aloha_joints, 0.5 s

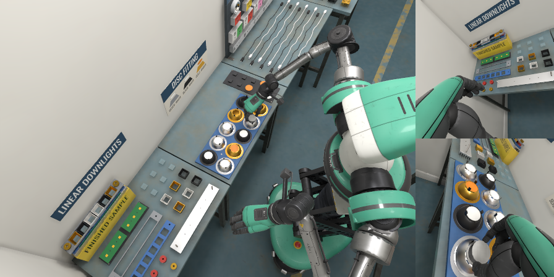R joints 57 103 -84 119 98 -24 -25, 360 -384 63, -1 0 -100, 86 51 -1, 23, tips 15 21 125, 15 73 126, 7 44 72, -10 41 63, -21 39 57. L joints 77 62 -36 128 73 -106 53, 413 220 386, 0 0 -100, -100 0 0, 96, tips 15 12 123, 21 -106 124, 4 -106 125, -13 -107 122, -28 -104 102. Torso joints 289. Base. Camera 488 451 1318, 7 -49 -87, -100 -2 -7
[1.340, 1.076, -0.625, 2.240, 1.282, -1.855, 0.920, 1.00, 0.015, 0.012, 0.123, 0.021, -0.106, 0.124, 0.004, -0.106, 0.125, -0.013, -0.107, 0.122, -0.028, -0.104, 0.102, 0.988, 1.790, -1.474, 2.073, 1.711, -0.413, -0.433, 0.24, 0.015, 0.021, 0.125, 0.015, 0.073, 0.126, 0.007, 0.044, 0.072, -0.010, 0.041, 0.063, -0.021, 0.039, 0.057, 0.289, 0.000, 0.000, 0.000]

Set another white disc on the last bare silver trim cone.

[1.341, 1.075, -0.626, 2.240, 1.282, -1.855, 0.920, 1.00, 0.015, 0.012, 0.123, 0.021, -0.106, 0.124, 0.004, -0.106, 0.125, -0.013, -0.107, 0.122, -0.028, -0.104, 0.102, 0.981, 1.777, -1.486, 2.064, 1.699, -0.383, -0.432, 0.20, 0.015, 0.023, 0.124, 0.015, 0.072, 0.125, 0.007, 0.044, 0.072, -0.010, 0.041, 0.063, -0.021, 0.039, 0.057, 0.289, 0.000, 0.000, 0.000]
